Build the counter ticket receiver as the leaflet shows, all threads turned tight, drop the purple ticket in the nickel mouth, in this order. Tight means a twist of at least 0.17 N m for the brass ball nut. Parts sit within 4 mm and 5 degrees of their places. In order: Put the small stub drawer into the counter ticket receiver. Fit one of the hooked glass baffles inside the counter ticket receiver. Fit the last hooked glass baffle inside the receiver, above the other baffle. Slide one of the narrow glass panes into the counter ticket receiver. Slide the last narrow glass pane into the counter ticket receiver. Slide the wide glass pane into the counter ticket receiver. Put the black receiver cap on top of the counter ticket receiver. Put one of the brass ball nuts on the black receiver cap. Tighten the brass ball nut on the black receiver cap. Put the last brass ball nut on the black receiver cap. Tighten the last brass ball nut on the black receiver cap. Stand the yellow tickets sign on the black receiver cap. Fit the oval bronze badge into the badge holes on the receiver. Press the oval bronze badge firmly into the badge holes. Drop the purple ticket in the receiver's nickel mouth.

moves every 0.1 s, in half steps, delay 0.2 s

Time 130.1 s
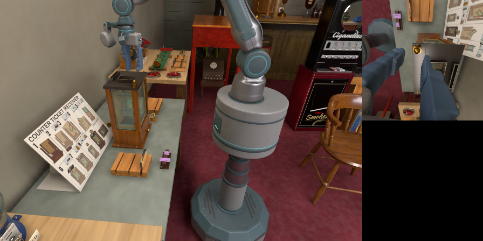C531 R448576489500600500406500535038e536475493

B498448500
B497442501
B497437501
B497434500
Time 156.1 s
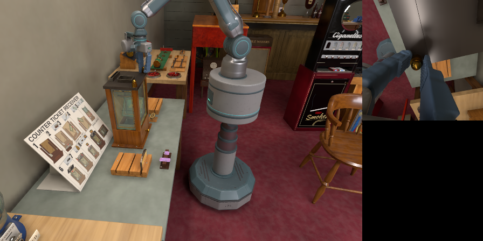C531 R454594534500600500430500571024e532478555

hold
hold
R501496503500498500511
hold
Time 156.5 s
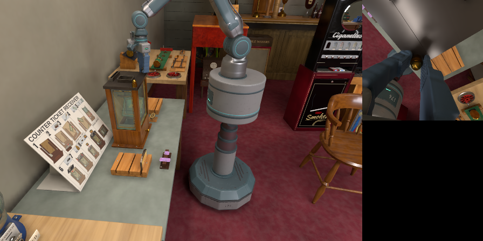C531 R455594534500600500443500583024e532478555

hold
hold
hold
R500498503
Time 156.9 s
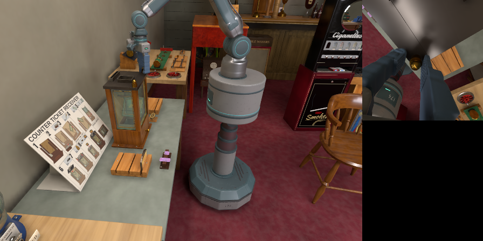C531 R454594534500600500443500582035e532478555

R498498506500496500500
R495498504500474500500
R496498499500448500500
R495498493500420500500
R496498487500398500500
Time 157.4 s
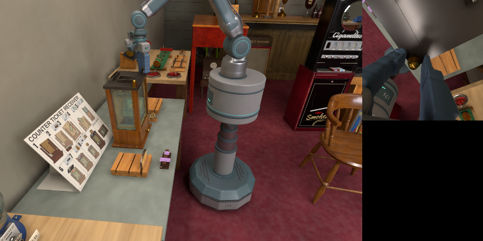C531 R453594534500600500423500564035e531479555

R497498485500388500500
R500496485501386502500
R503496485500386502500
R507498486500388500500
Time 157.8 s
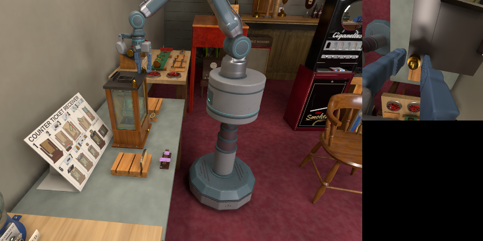C531 R452594531500600501401500486035e530480554

R509498488500388500500
R512498490500388500500
R515496491500386500500
R516496494500386500500
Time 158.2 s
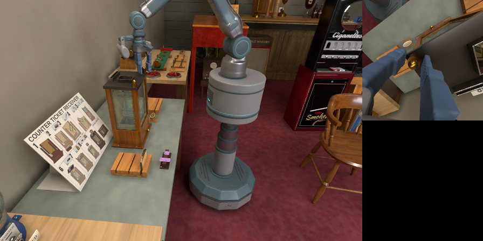C531 R454594528500600501436500423035e531479553

R517498498500388500500
R519498503500388500500
R518498505500388500500
R517496509500388500500
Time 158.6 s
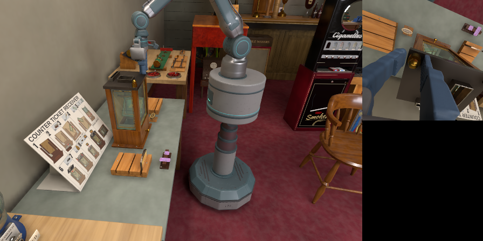C531 R457594527500600500516500401035e534478553

R515496512501386498500
R513498513501386498500
R511500514500388500500
R508498516500388500500
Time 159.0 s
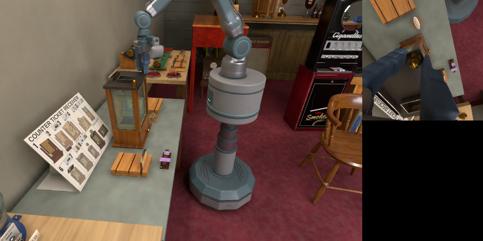C531 R460594530500600500590500456035e535477554

R502496518501386502500
R498496516502390502500
R495498512502408500500
R494498507500432500500
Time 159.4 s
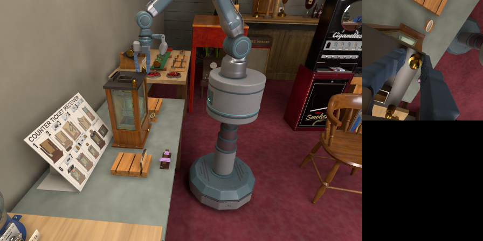C531 R460594533500600500596500528035e536476555

R496498503500462500500
hold
hold
R500496500500502500465
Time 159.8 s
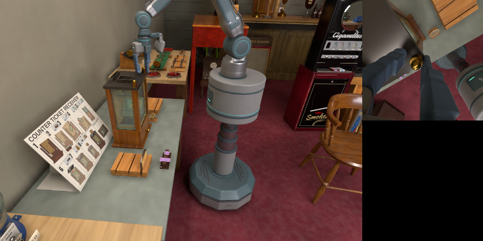C531 R459594533500600500582500557035e535476555

hold
hold
hold
hold
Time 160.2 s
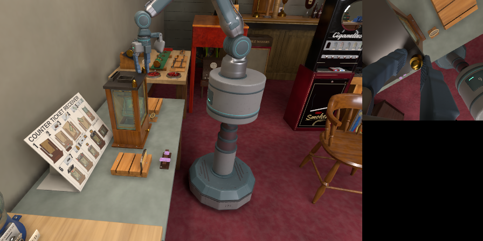C531 R459594533501600500582499557024e535477555

hold
R502498501499504502500
R503498499499526502500
R503498495499554502500
